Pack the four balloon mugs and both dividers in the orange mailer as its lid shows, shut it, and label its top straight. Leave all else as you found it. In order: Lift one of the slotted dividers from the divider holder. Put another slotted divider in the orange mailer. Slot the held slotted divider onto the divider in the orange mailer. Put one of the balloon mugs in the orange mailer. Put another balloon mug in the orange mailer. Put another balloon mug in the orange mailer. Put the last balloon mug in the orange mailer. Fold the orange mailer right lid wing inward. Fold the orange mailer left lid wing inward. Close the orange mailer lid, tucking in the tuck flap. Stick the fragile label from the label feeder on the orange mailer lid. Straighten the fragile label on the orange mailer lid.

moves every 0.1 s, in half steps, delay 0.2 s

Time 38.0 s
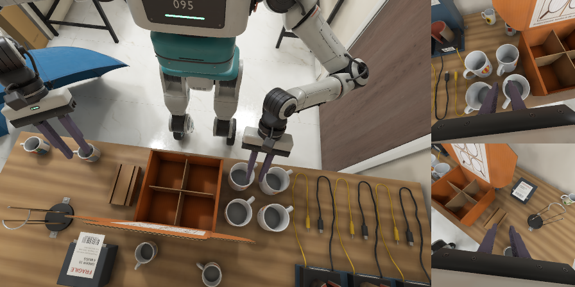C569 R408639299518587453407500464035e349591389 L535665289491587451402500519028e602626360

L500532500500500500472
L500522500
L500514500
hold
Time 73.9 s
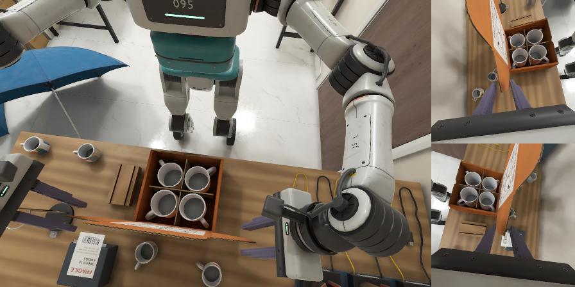C569 R427625258535591478489481403040e384584342 L520625247461591486508519598040e573581325

R505506524501500499460 L502508524501500501460e526500511
R503504517 L502504518
R502502510 L500502511
R500500506 L500502506
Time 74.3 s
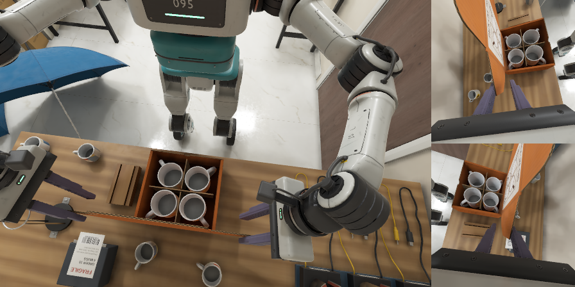C569 R428628263535591478488481403040e378587345 L520628253461591486508519598040e580582328

hold
hold
hold
hold
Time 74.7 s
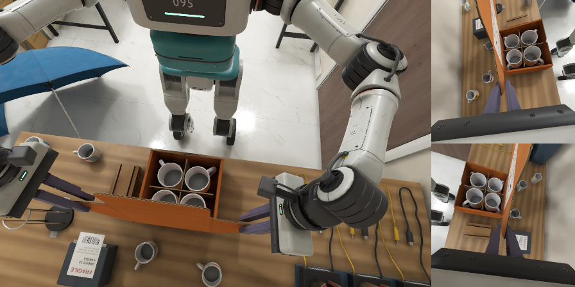C569 R429628264535591478488481402003e377587346 L520628254461591486508519598004e581582329

hold
R501500504499504499500 L500500503500496500500
R503502508499510499500 L499500507500490503500
R504502513499518496500 L499502513500480503500
R507504518500528494500 L499502518500470506500
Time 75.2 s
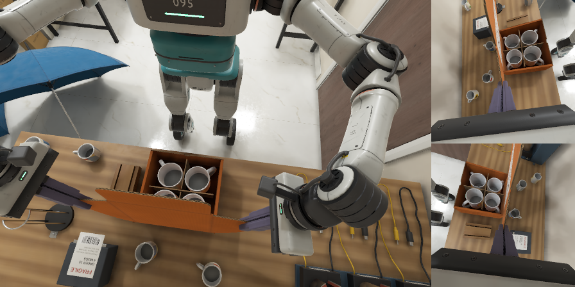C569 R429628265535591477486481403002e377587346 L520628254461591485507519598002e582582329

R510504524500538492500 L496502524501462507500
R513506527498544490500 L493504527502456510500
R516506527498548490500 L489504528502452510500
R519506527498548490500 L488502527502452510500
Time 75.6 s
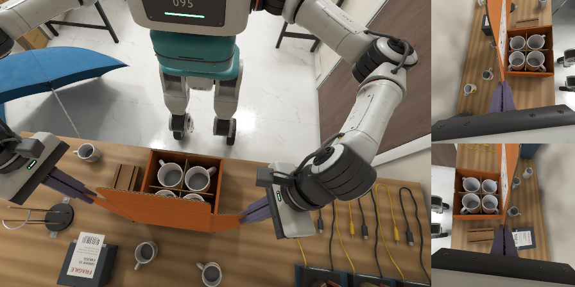C569 R430629268533589469465481408002e371589352 L520629258461589477485519597002e589584334

R521504524498546490500 L483502526502454510500
R523504522500546492500 L482502524503452508500
R526504519498548490500 L480502523502452510500e499486501
R526504517498546490500e511488489 L479502521502454510500
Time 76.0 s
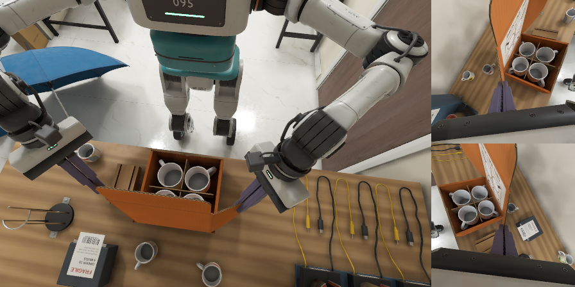C569 R433630274526587457433484427002e366589356 L518630265465587464451516585002e596584339

R528502514500546492500e518488481 L476500519502454510500e496492496
R528502511500548492500 L473500516503454508500
R530502510498546490500 L472500514502454510500
R530502507498546490500 L472500512502454510500
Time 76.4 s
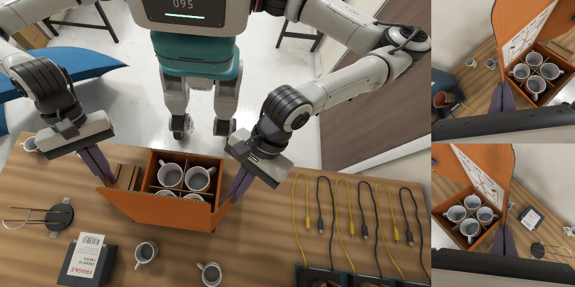C569 R439631278515585449411489457002e368588354 L513631270475585454422511562002e595581339

R530502504497546492500 L470500510500454508500
R530502504497544492500 L472500509500456508500
R526506505493536493500 L476504510496464510500
R520510511489528494500 L483508514492472509500
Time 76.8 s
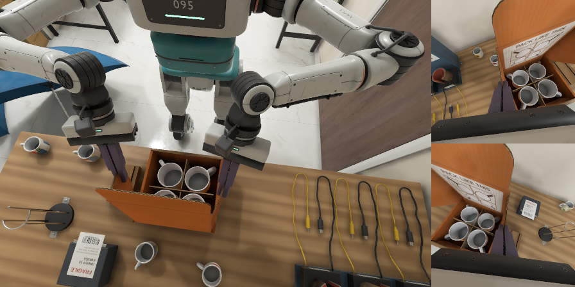C569 R445631280501584446400496492002e377588346 L507631273487584447405504530002e587580333

R514516517483518497500 L490514519486482506500
R509522523480510500500 L497520523482492504500
R505526524476504502500 L502524524477498503500
R502528524477500503500 L502526524477500503500
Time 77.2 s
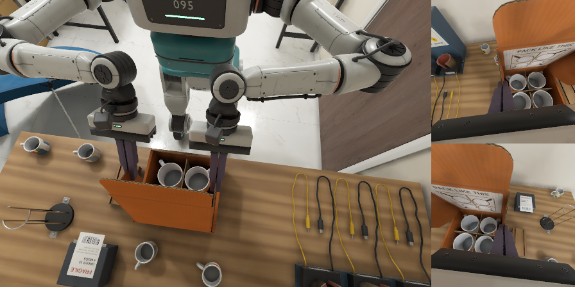C569 R450634283491578438401501515002e383590342 L503634277495578438400499507002e582581329

R503528523477500503500 L503526523477500503500
R503530523477500503500e504522499 L503528523477500503500e499526499
R503526520480500503500e507510496 L503526520482500502500e496522493
R502522516484500502500e513492493 L502520516486500500528
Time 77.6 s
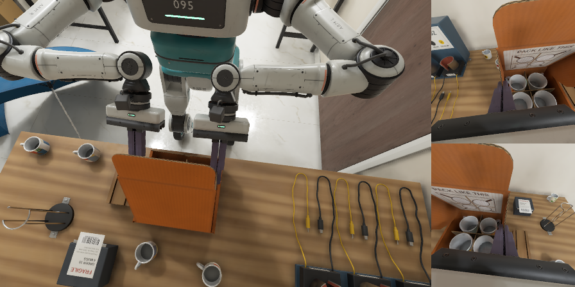C569 R451640289489564424401502516002e383596342 L504640282493564423400498507002e583588329

R503516511489500500500e510492493 L500514511490500502500
R501510507494500500500e507496496 L500508508496500501500
R501504504e503492497
hold
